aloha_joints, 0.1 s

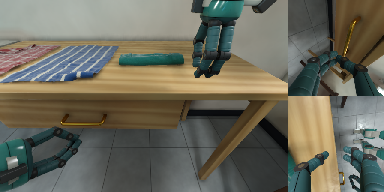R joints 96 59 -74 113 -93 85 78, 446 -132 861, 0 1 -100, -100 6 0, 36, tips 0 -27 145, 12 26 147, -12 26 147. L joints -5 45 -23 120 -157 15 22, 361 193 682, 72 -50 -49, 56 0 83, 0, tips 0 8 145, 12 -4 147, -12 -4 147. Torso joints 426. Base. Head 0 38. Camera 188 0 973, 79 0 -61, 0 -100 0
[-0.096, 0.788, -0.394, 2.093, -2.739, 0.255, 0.390, 0.00, 0.000, 0.008, 0.145, 0.012, -0.004, 0.147, -0.012, -0.004, 0.147, 1.671, 1.030, -1.284, 1.969, -1.617, 1.476, 1.368, 0.29, 0.000, -0.027, 0.145, 0.012, 0.026, 0.147, -0.012, 0.026, 0.147, 0.426, 0.000, 0.000, 0.000, 0.001, 0.661]

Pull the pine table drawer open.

[-0.092, 0.790, -0.394, 2.091, -2.737, 0.256, 0.391, 0.00, 0.000, 0.008, 0.144, 0.012, -0.003, 0.145, -0.012, -0.004, 0.145, 1.671, 1.030, -1.284, 1.970, -1.617, 1.476, 1.368, 0.29, 0.000, -0.028, 0.146, 0.012, 0.027, 0.147, -0.012, 0.026, 0.146, 0.426, 0.000, 0.000, 0.000, 0.001, 0.661]
